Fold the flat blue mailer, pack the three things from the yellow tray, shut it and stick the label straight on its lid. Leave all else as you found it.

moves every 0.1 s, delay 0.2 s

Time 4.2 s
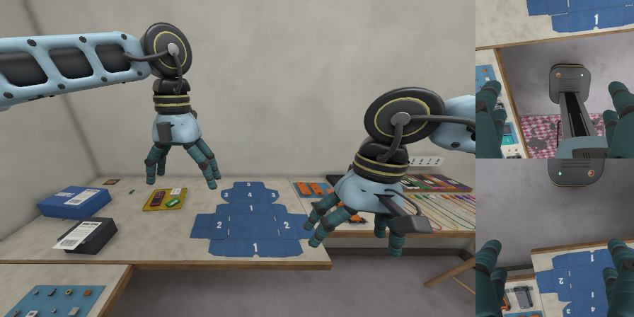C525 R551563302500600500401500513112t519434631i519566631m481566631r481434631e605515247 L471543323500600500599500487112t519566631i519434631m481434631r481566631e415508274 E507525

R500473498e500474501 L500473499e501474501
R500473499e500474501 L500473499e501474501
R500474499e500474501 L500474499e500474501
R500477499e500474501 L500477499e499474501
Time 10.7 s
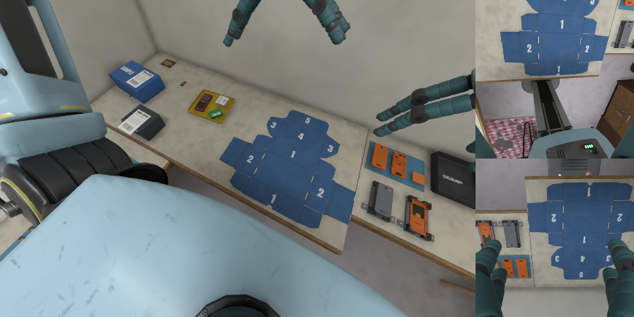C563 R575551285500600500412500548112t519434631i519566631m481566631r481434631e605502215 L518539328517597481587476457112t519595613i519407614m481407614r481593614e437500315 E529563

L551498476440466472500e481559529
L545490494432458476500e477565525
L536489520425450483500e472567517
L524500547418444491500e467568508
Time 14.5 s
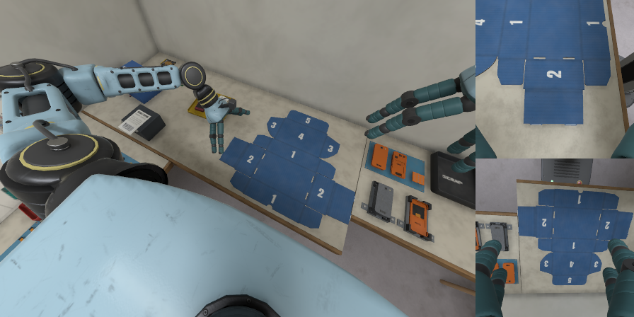C563 R570553286489599500409490540112t519434631i519566631m481566631r481434631e606503215 L496615335551582472452500412112t519595613i519407614m481407614r481593614e402555315 E529563

R445495504513475546500e518528503
R445484508519477552500e520533501
R450472513526483556500e520537499
R462461521532492558500e520540496
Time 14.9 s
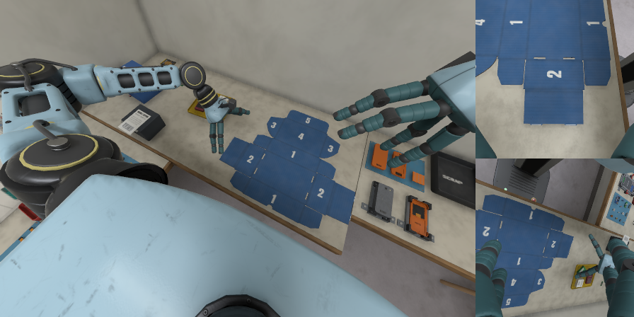C563 R552553287447585499416447510112t519434631i519566631m481566631r481434631e611510217 L496615335551582472452500412112t519595613i519407614m481407614r481593614e402555315 E529563

R480453530536504557500e519544492
R504452541537517553500e517545488
R529460551534531546500e514546485
R555477557528543537500e511545480
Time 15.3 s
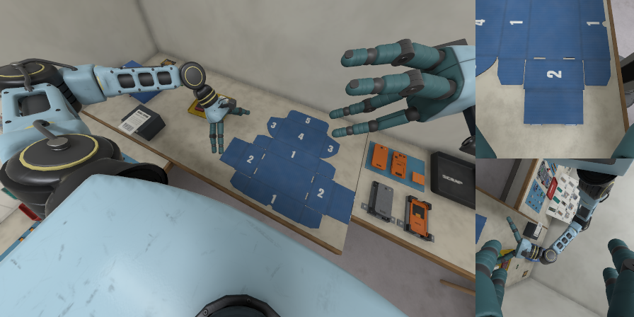C563 R539539295406531515466409476112t519434631i519566631m481566631r481434631e617522216 L496615335551582472452500412112t519595613i519407614m481407614r481593614e402555315 E529563

R576503558519553526500e508543474
R591534552507557514500e505539469
R595566539493557502500e502536466
R591594520479550493500e497530465
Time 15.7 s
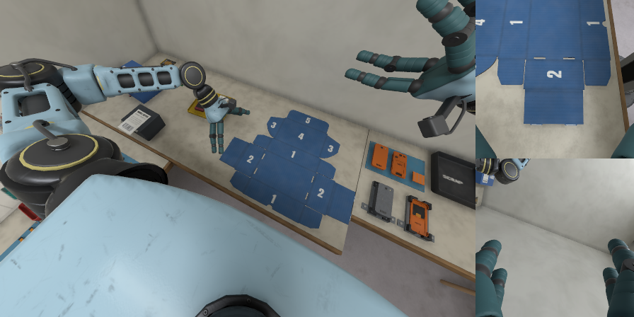C563 R557531316423482561486411456112t519434631i519566631m481566631r481434631e621537210 L496615335551582472452500412112t519595613i519407614m481407614r481593614e402554315 E529563

R577614498468540486500
R559625474460526483500
R537625453456513483500e491511465 Le501501500
R516616436456500486500
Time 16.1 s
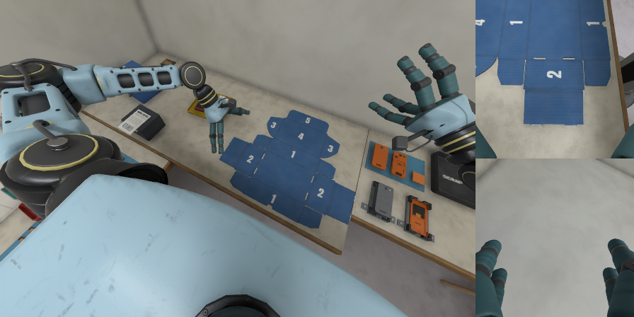C563 R585557324463498593466407485112t519434631i519566631m481566631r481434631e621548198 L496615335551582472452500412112t519595613i519407614m481407614r481593614e402555315 E529563

R494601424459488491500
R479581418464479496500
R470561419470475501500
R465542424476473505500e492493480
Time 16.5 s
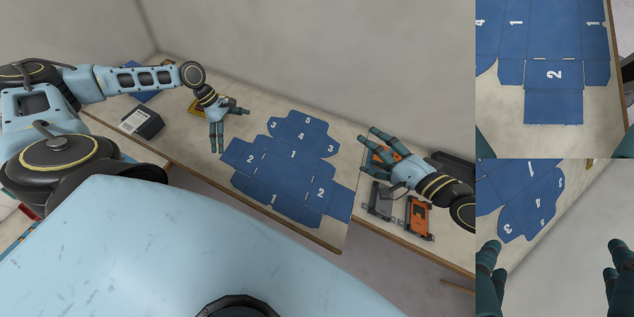C563 R593602302472553580449421534112t519434631i519566631m481566631r481434631e618550187 L496614335551582472452500412112t519595613i519407614m481407614r481593614e402554315 E529563

R464526432483474508500e493491485 Le500502501
R467514442488477510500e495490488
R471506452492481510500e496491492 Le500502501
R477500464495485509500e496492495
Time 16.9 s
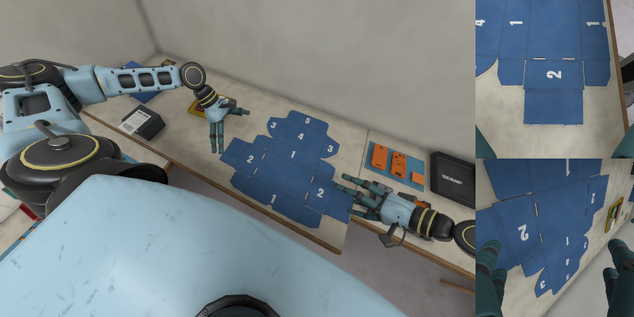C563 R581618276449569552442428538112t519434631i519566631m481566631r481434631e615549179 L496615335550582472452500412112t519595613i519407614m481407614r481593614e402555315 E529563

R483498474498489507500
R490497485499493505500
hold
hold
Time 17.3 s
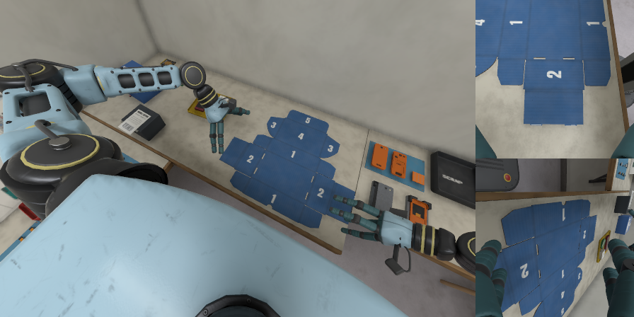C563 R574618264435565539443424532112t519434631i519566631m481566631r481434631e613545176 L496615335550582472452500412112t519595613i519407614m481407614r481593614e402555315 E529563

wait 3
R499500499
R499499498
hold
hold
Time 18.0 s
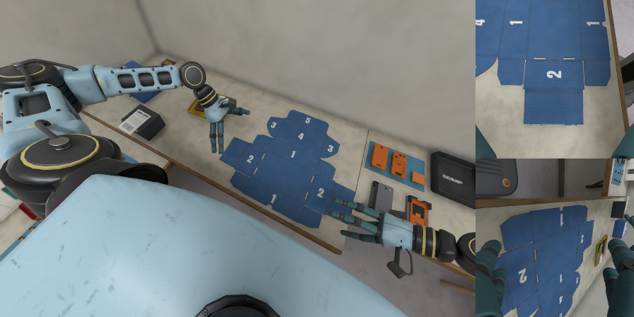C563 R573617263433564537444423531112t519434631i519566631m481566631r481434631e613545176 L496615335550582472452500412112t519595613i519407614m481407614r481593614e402555315 E529563

R499500499
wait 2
R499502499t500502500i500498500m500498500r500502500 L500503499t500497502i500503502m500503502r500497502
R500505499t500504501i500494502m500494502r500506502 L500506499i500504504m500504504r500496504
R500508499t500514504i500478505m500478505r500522505 L499508499t500491507i500515511m500515511r500485511
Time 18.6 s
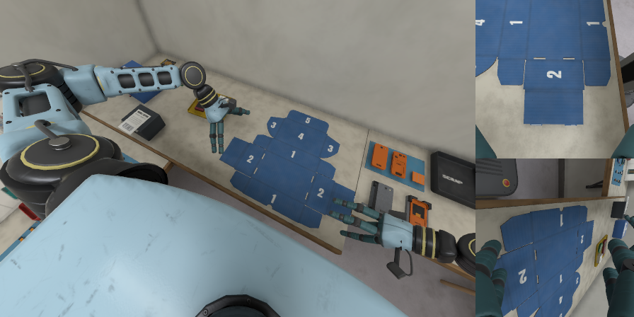C563 R573617263433564537444423531112t519434631i519566631m481566631r481434631e613545175 L496615335550582472452500412112t519595613i519407614m481407614r481593614e402555315 E529563

R500509499t500509500i500491500m500491500r500509500 L499509499t500494504i500505503m500505503r500495503
R499509500t500504500i500494501m500494501r500506501 L499510499t500495503r500496501
R499509500t500510501i500485501m500485501r500515501 L500510499t500491505i500505502m500505502r500495502
R499509500t500500499i500498498m500498498r500502498 L500510499t500496503i500505503m500505503
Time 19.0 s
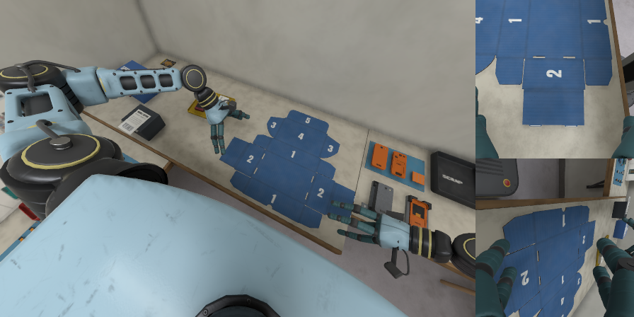C563 R573619263433564537444423531096t519443634i519555634m481555634r481445634e613546176 L496617335551582472452500412112t519588618i519415620m481415620r481586620e402556315 E529563

R500509499t500506498i500498497m500498497r500502497 L500510499t500489506i500518509m500518509r500483509
R500509499t500504498i500500497m500500497r500500497 L499510499t500497502i500507505m500507505r500496503
R499509499t500508499i500494498m500494498r500506498 L499510499t500493504i500506503m500506503r500495503
R499509499t500502500i500497500m500497500r500503500 L499510499500500501500t500496503i500503502m500503502r500498502
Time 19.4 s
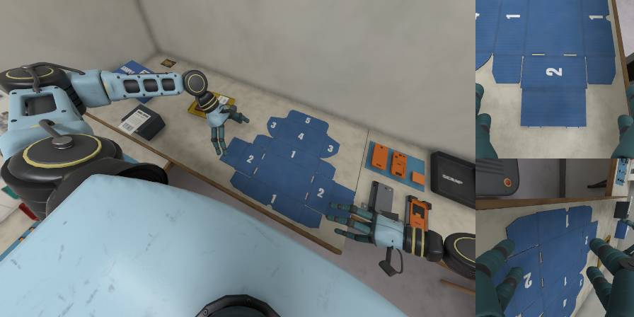C563 R573623263433564537444423531081t519449633i519546634m481546634r481454634e614547177 L496621335551582472452500412112t519581622i519420623m481420623r481580622e403557316 E529563

R500509499t500511500i500483499m500483499r500517499 L499510499t500490506i500504503m500504503r500490505
R500509499t500504500i500496500m500496500r500504500 L499510499t500495503r500496503
R500509499t500508499i500492499m500492499r500508499 L500510499t500491503i500509503m500509503r500491503
R499509499i500496500m500496500r500504500 L500510499t500495502i500506502m500506502r500497502
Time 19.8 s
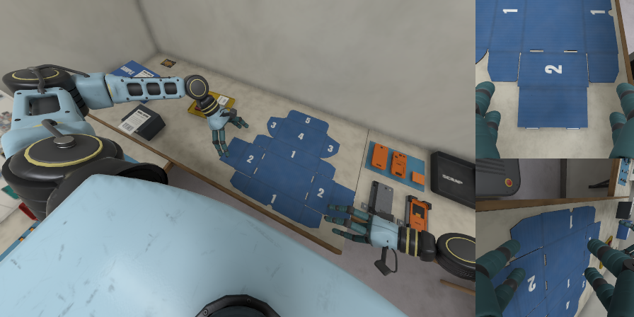C563 R573626263433564537444423531072t519455632i519543632m481543632r481457632e615549179 L496624335550582472452500412112t519573627i519428628m481428628r481573627e403558316 E529563

R500509499t500510500i500495500m500495500r500505500 L500510499t500492501i500511501m500511501r500491501
R500509499t500505500i500495500m500495500r500505500 L499510499i500506500m500506500
R499509499t500510500i500495500m500495500r500505500 L499510499t500490500i500506500m500506500r500489500
R499509500t500505500i500495500m500495500r500505500 L499509499t500495500i500505500m500505500r500495500
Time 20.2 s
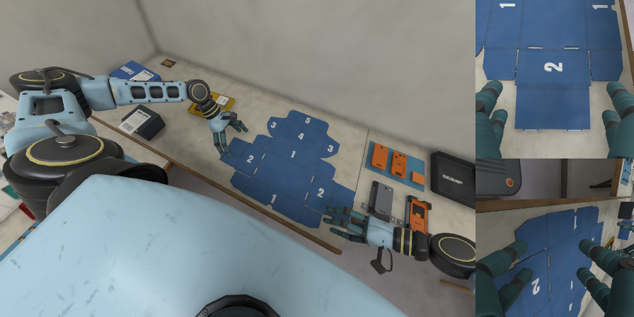C563 R573630263433564537444423531052t519465631i519533631m481533631r481467631e615550180 L496628334550582472452500413110t519563631i519437631m481437631r481564631e404559317 E529563

R499509500t500510500i500489500m500490500r500511500 L499508499t500496500i500505500m500505500r500495500
R500508499t500505500i500495500m500495500r500505500 L500505499t500497500i500507501m500507501r500494501
R500507499t500505500i500494500m500494500r500506500 Lt500490501i500516502m500516502r500484502
R500505499t500503499i500495499m500495499r500505499 Lt500497501i500506501m500506501r500495501
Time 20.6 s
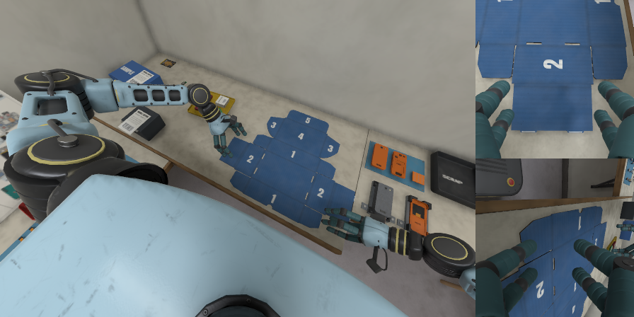C563 R573633263433564537444423531036t519475631i519527631m481527631r481473631e616552181 L496632334550582472452500412094t519555631i519444631m481444631r481555631e405560317 E529563

Rt500508497i500487496m500488496r500513496 L499500499t500502499i500497499m500497499r500503499
Rt500502500i500496499m500496499r500504499 Lt500505499
Rt500505499i500492498m500492498r500508498
Rt500497502i500505502m500504502r500495502
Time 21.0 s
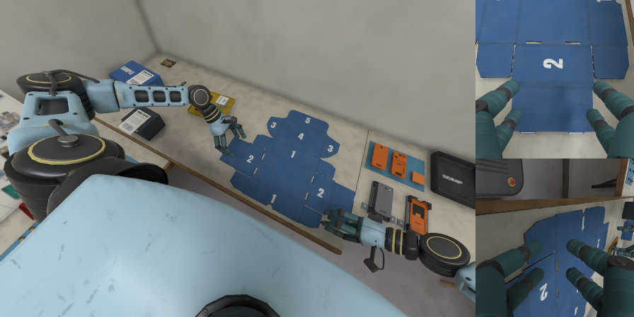C563 R573635263433564537444423531021t519481630i519519630m481519630r481481630e616553182 L496632334550582472452500412082t519550632i519452632m481452632r481547632e405560317 E529563

Rt500497501
R499502499 L500503500
R500506498 L499508501
R500510498 L499515501
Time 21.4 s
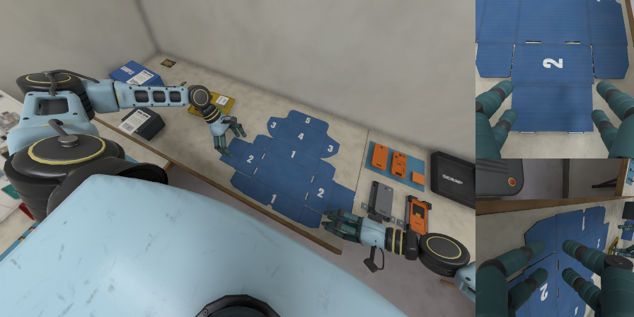C563 R573635263433564537444423531020t519482631i519517630m481517630r481483630e616553182 L496632334550582472452500412090t519553631i519447631m481447631r481552631e405560317 E529563

R500512498 L499520501
R499511498 L499520501500500499500
L499517501
L499514500
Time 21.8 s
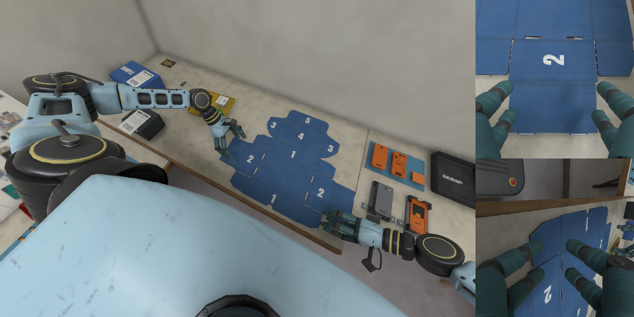C563 R573638263433564537444423531024t519480631i519520631m481520631r481480631e616554183 L496637335550582472452500412090t519553631i519447631m481447631r481552631e406562317 E529563

L499511499
L499510499
L499509499
L499511499
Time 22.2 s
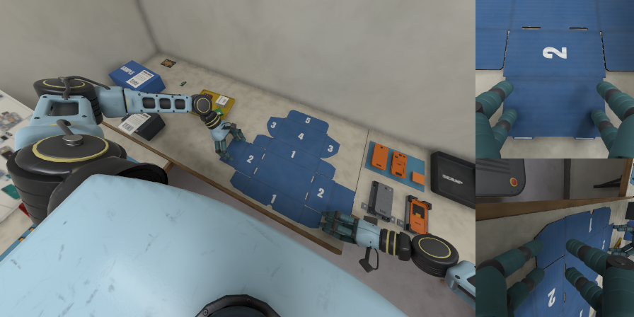C563 R573640262433564537444423531024t519480631i519520631m481520631r481480631e616555184 L496642335550582472452500412090t519553631i519447631m481447631r481552631e407564318 E529563

hold
hold
Lr500500501
hold
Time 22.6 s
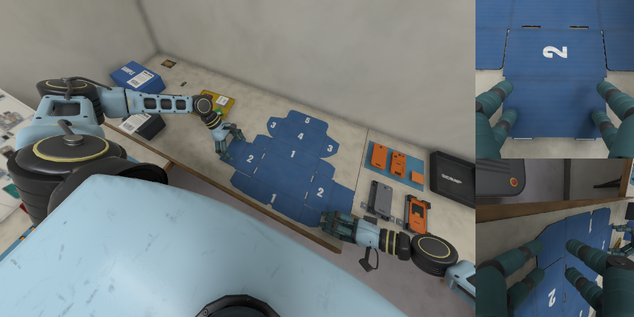C563 R573640263433564537444423531024t519480631i519520631m481520631r481480631e616555185 L496643336550582473452500412090t519553631i519447631m481447631r481553630e408565319 E529563

Lm500499501r500500501
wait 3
R499499504
Lr500500502
hold
L499511499
